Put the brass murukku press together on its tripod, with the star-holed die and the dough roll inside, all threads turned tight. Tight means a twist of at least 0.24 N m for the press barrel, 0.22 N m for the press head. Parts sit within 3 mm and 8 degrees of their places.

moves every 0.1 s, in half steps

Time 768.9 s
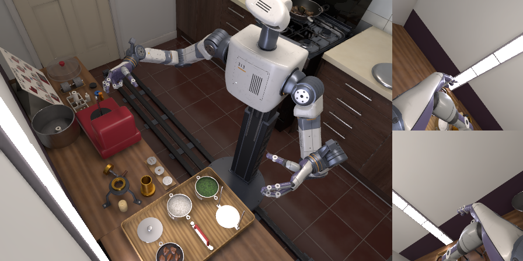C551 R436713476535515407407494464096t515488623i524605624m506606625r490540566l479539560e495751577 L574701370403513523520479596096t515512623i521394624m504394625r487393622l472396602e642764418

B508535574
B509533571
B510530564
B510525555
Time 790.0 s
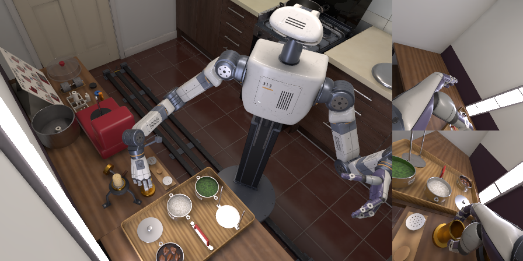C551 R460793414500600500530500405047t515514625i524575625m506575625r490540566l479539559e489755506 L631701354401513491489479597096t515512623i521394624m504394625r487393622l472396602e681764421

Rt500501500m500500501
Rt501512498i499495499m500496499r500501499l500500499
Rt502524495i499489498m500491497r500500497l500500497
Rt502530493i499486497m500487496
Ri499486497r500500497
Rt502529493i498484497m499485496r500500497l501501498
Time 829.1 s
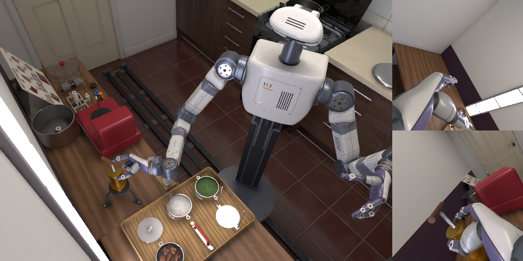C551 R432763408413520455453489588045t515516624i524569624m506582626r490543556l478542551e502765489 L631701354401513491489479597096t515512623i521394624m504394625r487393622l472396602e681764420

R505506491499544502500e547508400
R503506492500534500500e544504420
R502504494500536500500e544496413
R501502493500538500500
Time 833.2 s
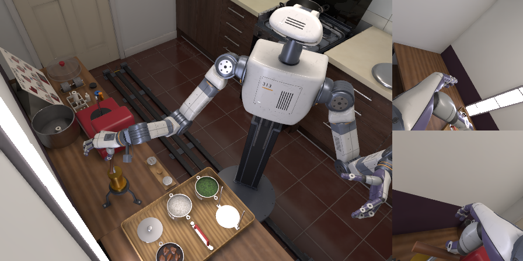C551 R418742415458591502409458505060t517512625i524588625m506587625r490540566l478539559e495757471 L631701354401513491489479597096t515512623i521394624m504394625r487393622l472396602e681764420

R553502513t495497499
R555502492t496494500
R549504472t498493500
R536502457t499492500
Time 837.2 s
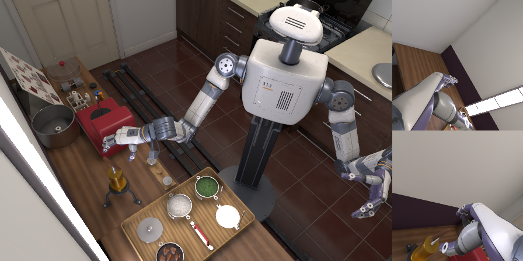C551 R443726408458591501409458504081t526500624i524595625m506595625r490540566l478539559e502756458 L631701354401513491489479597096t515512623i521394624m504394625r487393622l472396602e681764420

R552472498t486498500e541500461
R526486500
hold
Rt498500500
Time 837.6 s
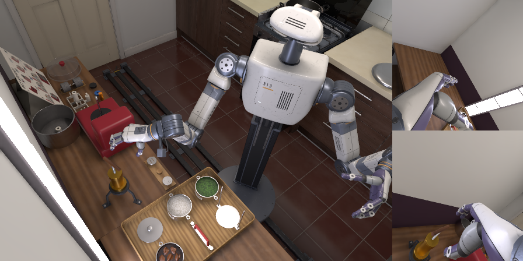C551 R448724408458591502409458504082t516499624i524595625m506595625r490540566l478539559e507756453 L631701354401513491489479597096t515512623i521394624m504394625r487393622l472396602e681764421

hold
R501500498
hold
hold
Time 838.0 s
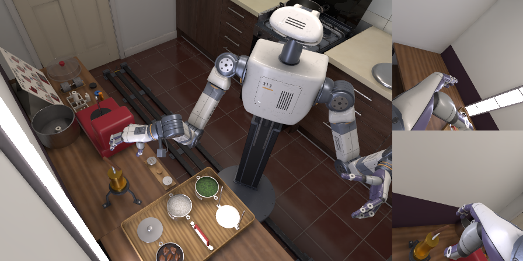C551 R448724408458591502409458504082t515499624i524595625m506595625r490540566l478539559e507756453 L632701354401513491489479597096t515512623i521394624m504394625r487393622l472396602e681764421

R501500498
hold
hold
hold
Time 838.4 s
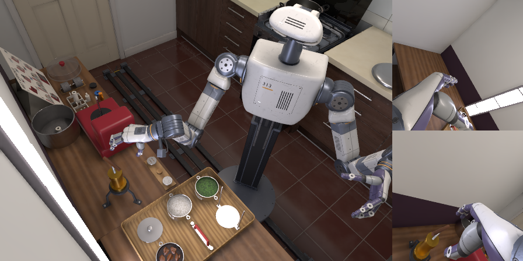C551 R448724407458591502409458504082t515498624i524595625m506595625r490540566l478539559e508756453 L631701354401513491489479597096t515512623i521394624m504394625r487393622l472396602e681764421

hold
hold
hold
hold
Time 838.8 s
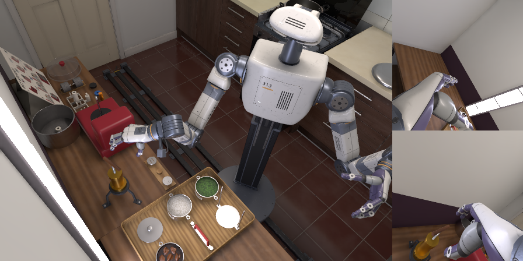C551 R448724407458591502409458504082t515498624i524595625m506595625r490540566l478539559e508756453 L631701354401513491489479597096t515512623i521394624m504394625r487393622l472396602e681764421

done
